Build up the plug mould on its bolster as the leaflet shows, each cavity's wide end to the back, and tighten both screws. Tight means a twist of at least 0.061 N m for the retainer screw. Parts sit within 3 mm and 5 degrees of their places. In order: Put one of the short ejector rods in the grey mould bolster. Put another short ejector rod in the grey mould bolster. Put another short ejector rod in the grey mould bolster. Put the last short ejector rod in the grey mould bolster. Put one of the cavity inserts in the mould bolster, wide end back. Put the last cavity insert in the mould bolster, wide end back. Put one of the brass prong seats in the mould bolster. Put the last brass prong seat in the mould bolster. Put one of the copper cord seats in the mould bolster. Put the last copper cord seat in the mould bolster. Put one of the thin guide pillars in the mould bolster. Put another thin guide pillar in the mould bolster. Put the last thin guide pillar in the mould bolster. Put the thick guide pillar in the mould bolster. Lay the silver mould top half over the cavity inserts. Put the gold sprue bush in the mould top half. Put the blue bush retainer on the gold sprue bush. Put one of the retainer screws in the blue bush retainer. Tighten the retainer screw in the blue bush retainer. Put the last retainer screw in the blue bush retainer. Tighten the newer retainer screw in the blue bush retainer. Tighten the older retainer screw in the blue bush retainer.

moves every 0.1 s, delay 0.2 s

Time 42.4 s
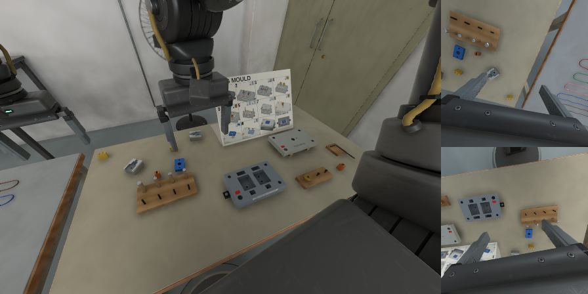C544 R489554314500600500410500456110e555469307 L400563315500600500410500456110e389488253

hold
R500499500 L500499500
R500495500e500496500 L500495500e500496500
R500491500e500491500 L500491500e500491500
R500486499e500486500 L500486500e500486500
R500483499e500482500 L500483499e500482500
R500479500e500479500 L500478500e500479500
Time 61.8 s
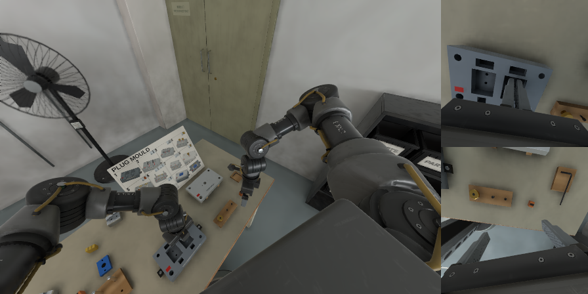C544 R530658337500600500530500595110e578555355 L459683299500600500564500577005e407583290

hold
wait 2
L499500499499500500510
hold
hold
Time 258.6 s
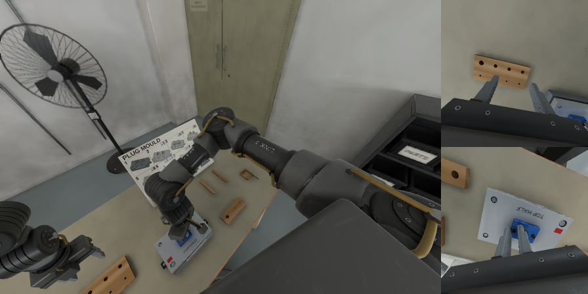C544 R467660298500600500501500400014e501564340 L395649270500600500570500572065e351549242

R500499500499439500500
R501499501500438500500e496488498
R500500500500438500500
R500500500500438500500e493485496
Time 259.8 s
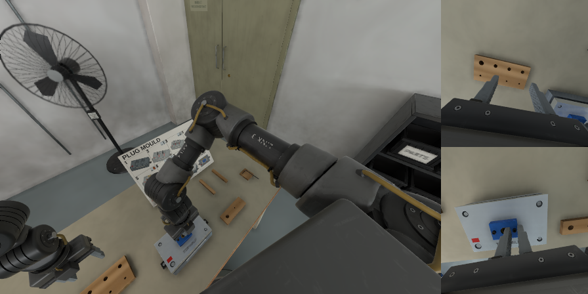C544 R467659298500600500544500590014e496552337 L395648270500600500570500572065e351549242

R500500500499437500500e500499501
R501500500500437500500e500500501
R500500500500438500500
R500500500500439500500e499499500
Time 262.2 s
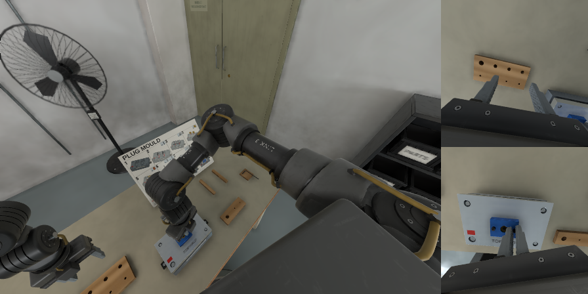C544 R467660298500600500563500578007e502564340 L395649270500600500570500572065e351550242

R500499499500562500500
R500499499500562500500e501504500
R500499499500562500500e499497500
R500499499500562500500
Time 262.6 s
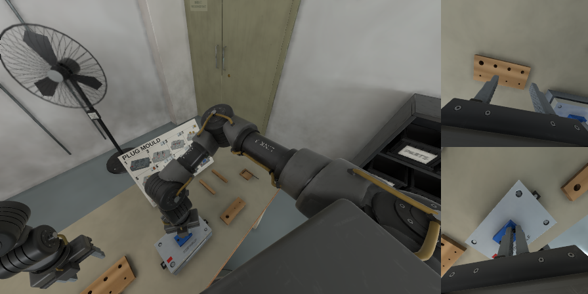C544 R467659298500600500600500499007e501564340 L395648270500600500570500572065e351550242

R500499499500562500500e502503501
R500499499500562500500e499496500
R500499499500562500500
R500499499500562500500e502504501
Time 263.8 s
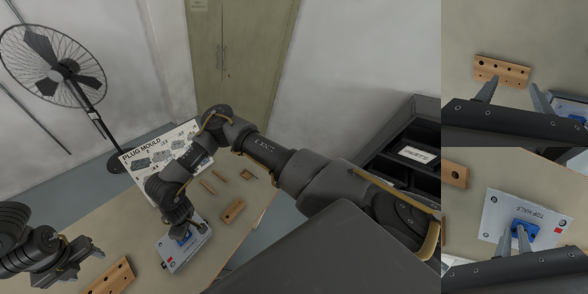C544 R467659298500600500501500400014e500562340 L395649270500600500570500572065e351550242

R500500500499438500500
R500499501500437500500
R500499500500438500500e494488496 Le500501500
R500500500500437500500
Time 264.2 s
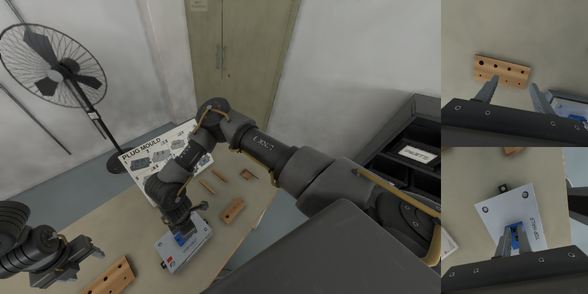C544 R467659298500600500578500438014e499557339 L395648270500600500570500572065e351549242

R500500500500438500500
R500500500500438500500e498496499 Le500501500
R501500500500438500500 Le501497502
R501500500499437500500
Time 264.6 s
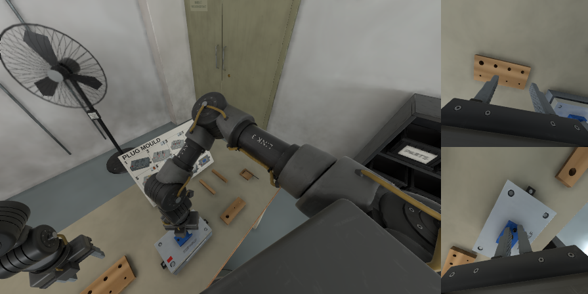C544 R467659298500600500598500522014e497553337 L395648270500600500570500572065e351550242

R500500500499438500500e501501502
R500500500500439500500e503505502 Le500501500
R500500500500437500500
R500499500500438501500e501501501 Le500501500
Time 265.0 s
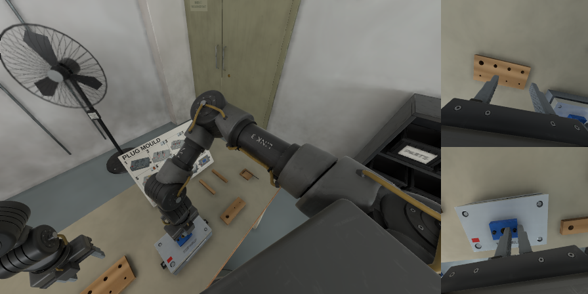C544 R467659298501600500544500590014e496553337 L395648270500600500570500572065e351549242

R500500500500438500500
R501500500500438500500e500499501
R500500500499438500500e501501502
R500500499499438500500
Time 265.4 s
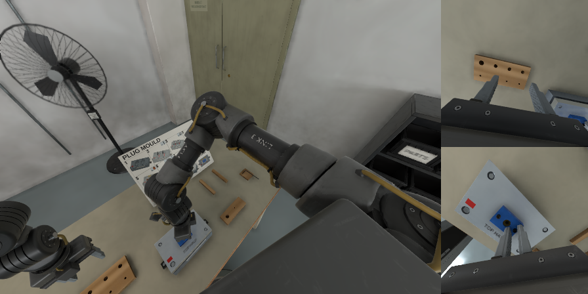C544 R467659298500600500458500591014e496553337 L395648270500600500570500572065e351550242

R500499500500438500500e500499501
R500499500500437500500e500500501
R500500500500438500500
R501500500500439500500
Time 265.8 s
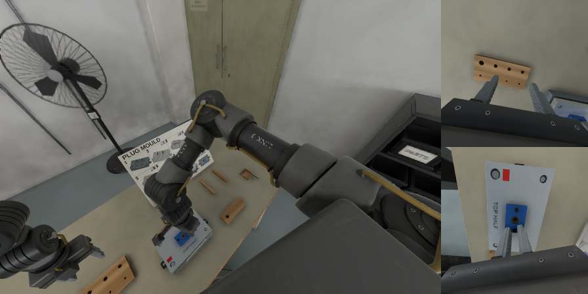C544 R467659298500600500403500523014e496553337 L395648270500600500570500572065e351549242

R501500500500442500500
R500500500499463500500
R500500500500486500500
hold
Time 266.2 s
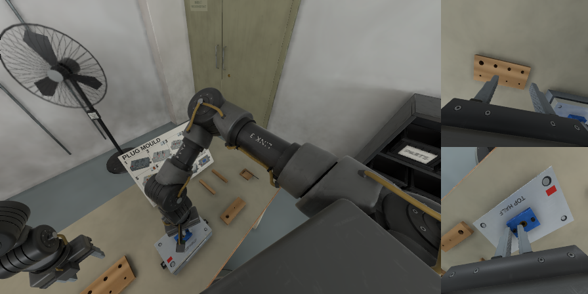C544 R467659298500600500413500450014e495550336 L395648270500600500570500572065e351549242

R500500500500500500500
hold
hold
R501500500500525500486
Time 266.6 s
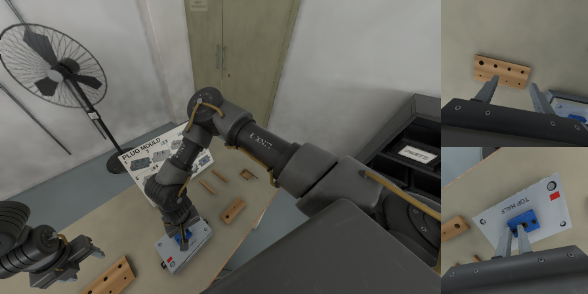C544 R467659298500600500415500448014e495550336 L395648270500600500570500572065e351549242

R501500500500550500500
R500500500500561500500
R500500500500562500500
R500500500500562500500
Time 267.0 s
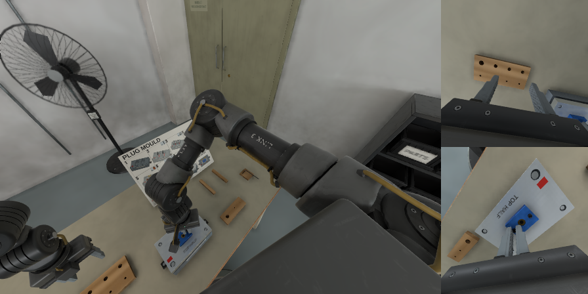C544 R467659298500600500400500502007e497553337 L395648270500600500570500572065e351549242

R500500500500561500500e504510502
R500500500500562500500
R500500500500562500500
R500500500500563500500
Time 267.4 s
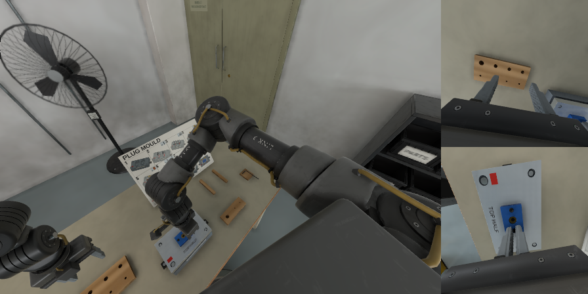C544 R467660298500600500438500579007e499559339 L395649270500600500570500572065e351550242

R500500500500562500500
R501500499500562500500e503510501
R501500499500562500500
R500500499500563499500e500503500
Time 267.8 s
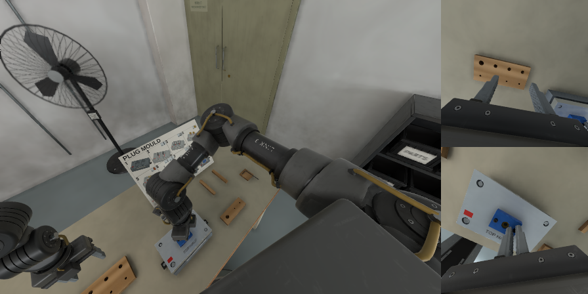C544 R467660298500600500523500597007e501563340 L395649270500600500570500572065e351550242

R500500499500562499500e497498498
R500500499500562500500
R500500499501562500500e500502500
R500500499500562500500e498497499
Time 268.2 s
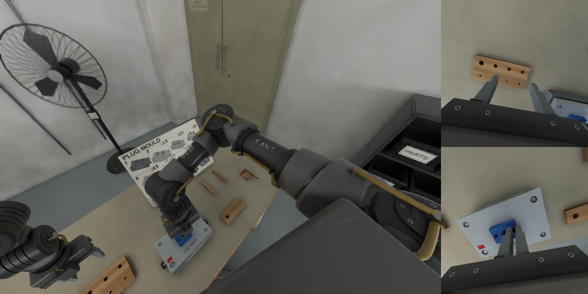C544 R467659298500600500590500543007e502564340 L395649270500600500570500572065e351550242

R500500499500562500500
R500500499500563500500e502504501
R500500499500562500500e499496500
R500500499500562500500
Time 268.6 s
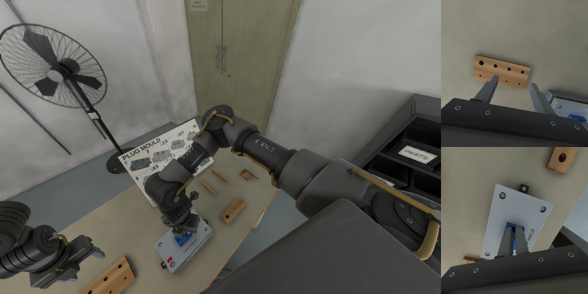C544 R467659298500600500590500456007e502565340 L395648270500600500570500572065e351550242

R500500499500561500500e502504501
R500499499500563500500e499497500
R500499499500562500500e499496500
R500499499500562500500
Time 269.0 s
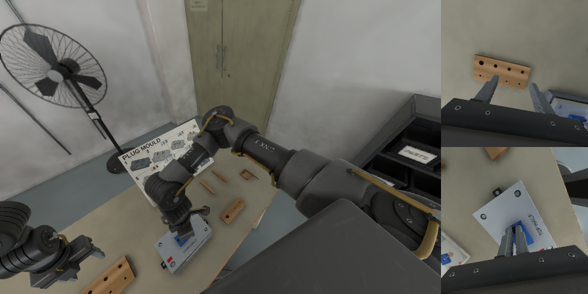C544 R467659298501600500523500403007e501564340 L395648270500600500570500572065e351550242

R500499499500554500510
R500499499500514501507e502502501
R500499500500467501500
R500499500500442500500
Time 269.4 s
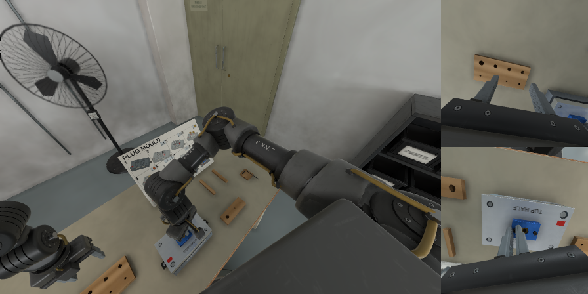C544 R467659298500600500461500408008e502566340 L395649270500600500570500572065e351550242

R500500500500438500500e495488498
R500501500500438500500
R500500500500438500500
R500500500500438500500e495489497
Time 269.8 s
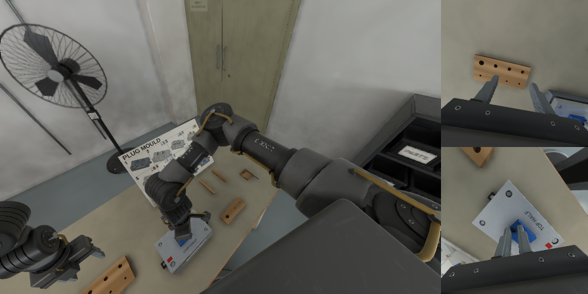C544 R467659298500600500544500410014e500561340 L395649270500600500570500572065e351550242

R500500500500438500500
R500500500499438500500e494487496 Le500501500
R500500500500438500500
R500499501500437500500
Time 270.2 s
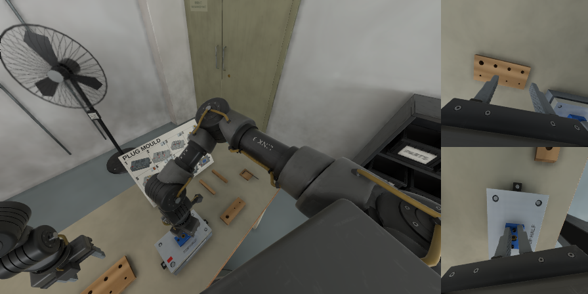C544 R467660298500600500597500477014e498557338 L395649270500600500570500572065e351550242

R500499500500438500500e497494499
R501500500500437500500e499498500
R501500499499438500500
R500500500500438500500e500500501
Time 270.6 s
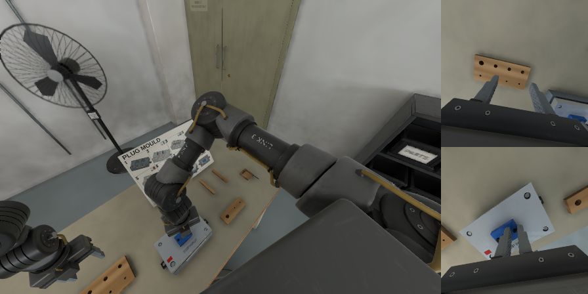C544 R467659298500600500578500562014e496553337 L395648270500600500570500572065e351549242

R500500500500438500500e501502501 Le500501500
R500500500500438500500 Le501498502
R500500500500437500500e502502502 Le501498502
R500500500499437500500
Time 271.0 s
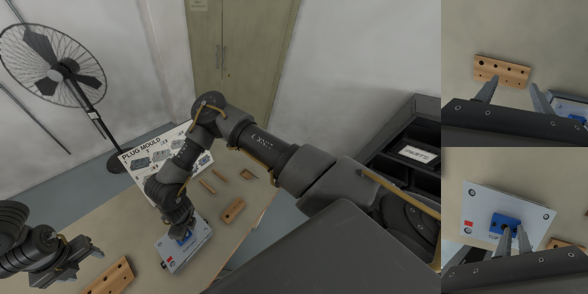C544 R467659298501600500501500600014e496552337 L395648270500600500570500572065e351549242

R501500500499437500500e500499501
R500500501500438500500e501501501 Le500499500
R500500500500442500500
R500500500500462500500
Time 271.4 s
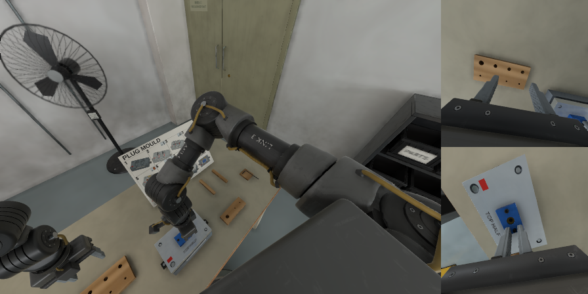C544 R467659298500600500422500563014e496553337 L395648270500600500570500572065e351549242

hold
hold
hold
R500499500500521500486
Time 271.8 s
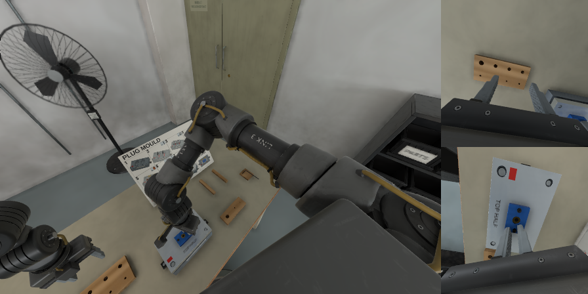C544 R467659298500600500406500534014e496553337 L395648270500600500570500572065e351549242

R500499500500542500500
R500500499500552500500
R501501500500552500500
R500501500500552500500
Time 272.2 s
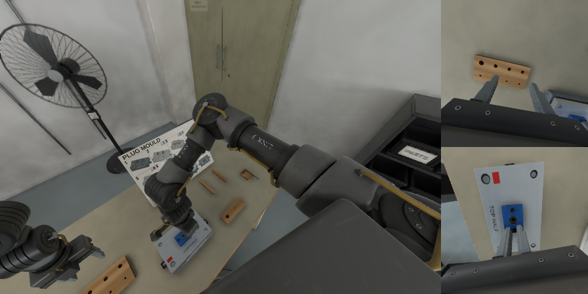C544 R467659298501600500432500573007e498555338 L395648270500600500570500572065e351549242

R500501500500552500500
R500501500500552500500e503509501
R500501499500553500500
R500501499500552500500
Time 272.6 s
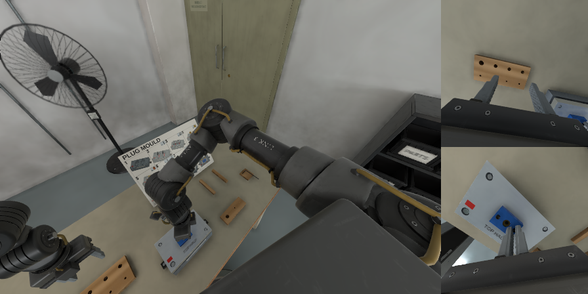C544 R467659298500600500500500600006e500560339 L395648270500600500570500572065e351549242

R500500499500552500500
R500500499500553500500
R500500499500552500500e503508501
R500500499500552500500e498497499
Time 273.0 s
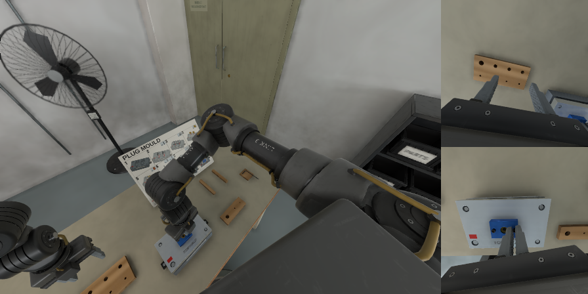C544 R467660298500600500568500573006e502564340 L395649270500600500570500572065e351549242

R500500499500552500500e497494499
R500500499500552500500
R500500499500552500500e501504500
R500500499500553500500e498497499
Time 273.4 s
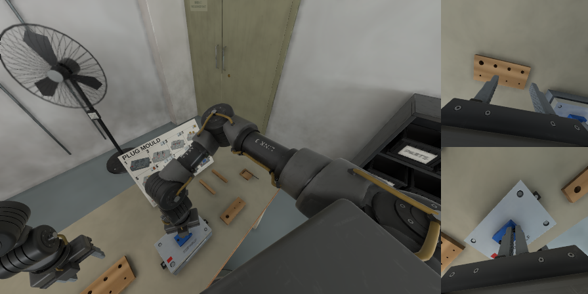C544 R467659298500600500600500507006e502564340 L395648270500600500570500572065e351549242

R500500499500553500500
R500500499500552500500e501504500
R500500499500552500500e500500500
R500500499500553500500e498497499
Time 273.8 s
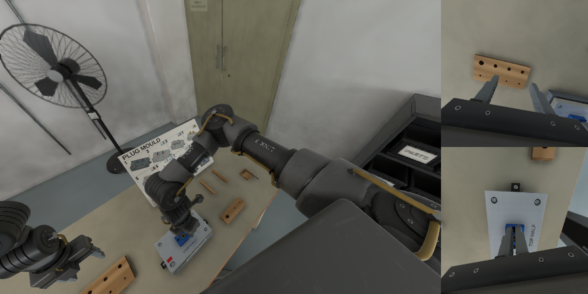C544 R467659298500600500578500437006e502564340 L395648270500600500570500572065e351549242

R500500500500496500500e500500500
Re502503501
hold
hold
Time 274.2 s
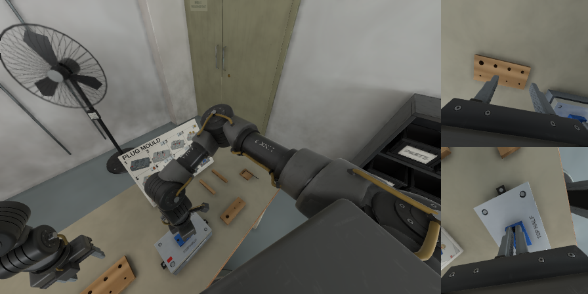C544 R467659298500600500567500425006e501564340 L395648270500600500570500572065e351549242

hold
R500500500500521500500e500500500
R500500500500542500500e498496499
R500500500500552500500
R501500500500553500500e501503500
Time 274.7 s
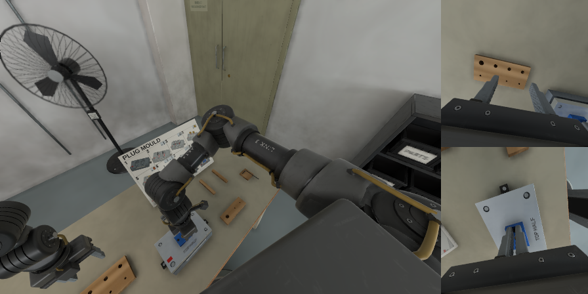C544 R467660298500600500551500414006e501564340 L395649270500600500570500572065e351549242

R501500500500555500500
R501500500500551500500
R500500500501535500500e500502500
R500500500501518500500
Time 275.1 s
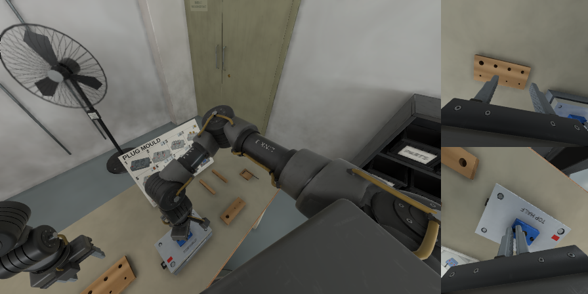C544 R467660298501600500478500402007e503566340 L395649270500600500570500572065e351549242

hold
Re499497500
hold
hold
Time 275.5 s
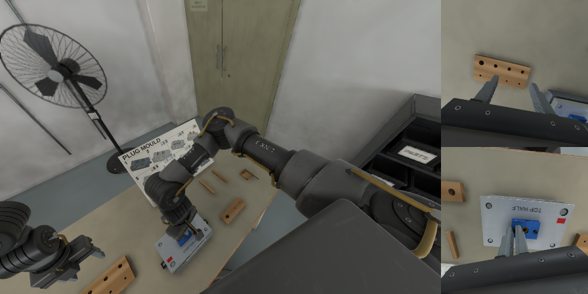C544 R467659298501600501455501411006e502565340 L395649270500600500570500572065e351549242

R500500500500500500512
hold
hold
hold
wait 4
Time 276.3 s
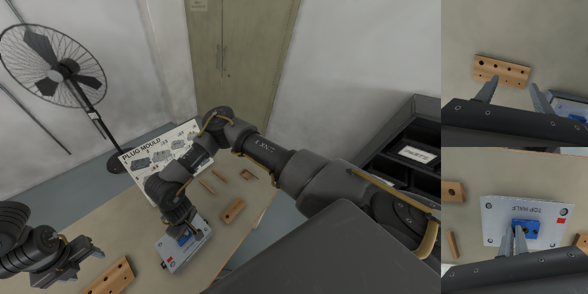C544 R467659298501600500455501411006e502565340 L395648270500600500570500572065e351549242

R500498500
R501491500
R503484501500498500500
R510481506500494500500
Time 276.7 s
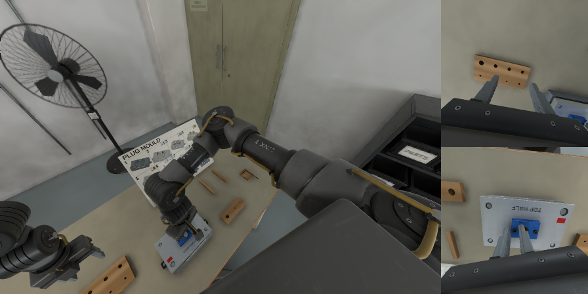C544 R467659298501600500455501411018e502564340 L395649270500600500570500572065e351549242

R520483513500488500532
R534488522500480500500
R546494530500473500500e548488527
R554497534499469500500e559490527
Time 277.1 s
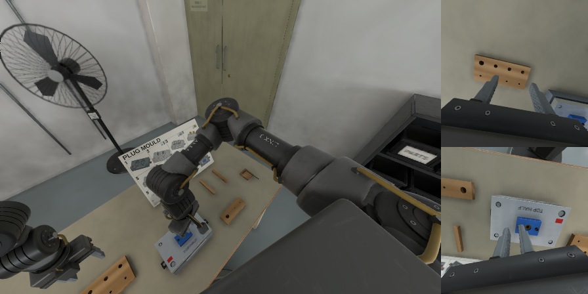C544 R473652302500600501467501406022e510558346 L396649270500600500570500572065e351549242

R556497536500467500500e565490524
R557497536500466499500e570492521
R556497535500467499500e572492515
R557497536500466499500
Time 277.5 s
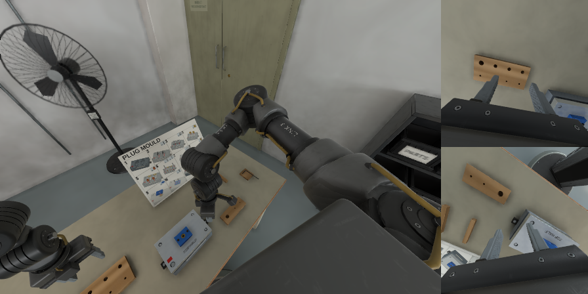C544 R495649315500600501511501401050e536553355 L395648270500600500570500572065e351549242

R556498535500467500500
R550497532500470500500
R542497526501475500500
R529498518501482499500
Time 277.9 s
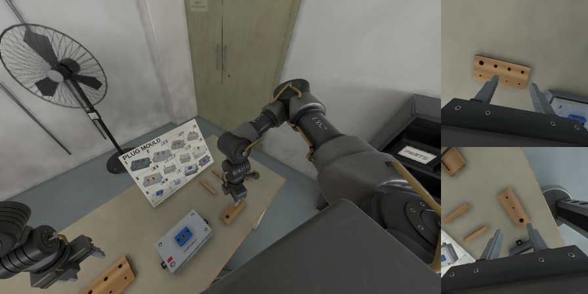C544 R518649330500600500555500416050e568552356 L395649270500600500570500572065e351549242

R517499511500489499500
R507500506500495500500
R502500502
hold
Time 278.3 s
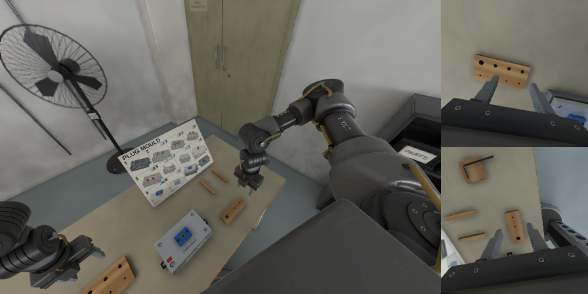C544 R529648337500600500572500431050e580551354 L395649270500600500570500572065e351549242

hold
R493500495500494499468
R484500489500487499500e474498506
R470500480500477500500e456498508
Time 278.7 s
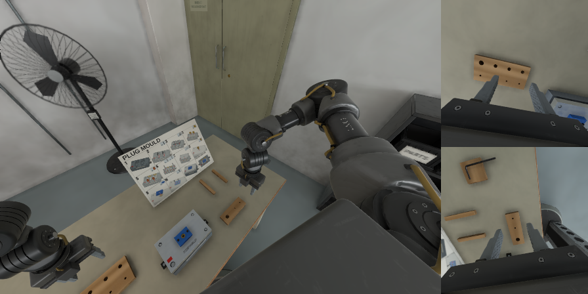C544 R529648337500600501573501432050e579551354 L395649270500600500570500572065e351549242

R458499472500468500500
R450499466500461500500
R447500463500458500500
R446500462500458500500
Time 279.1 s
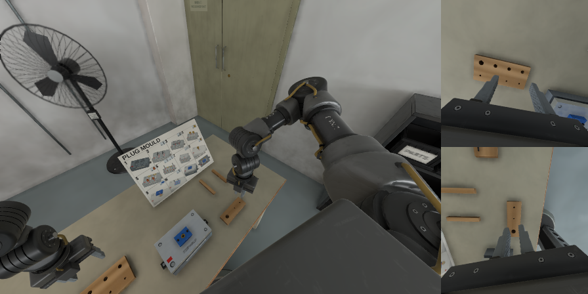C544 R516648328500600501593500463018e556551357 L395648270500600500570500572065e351549242

R447500463500458500500e425501486
R446500463500457500500e427499480
R446500463500457500500
R447499463500458500500
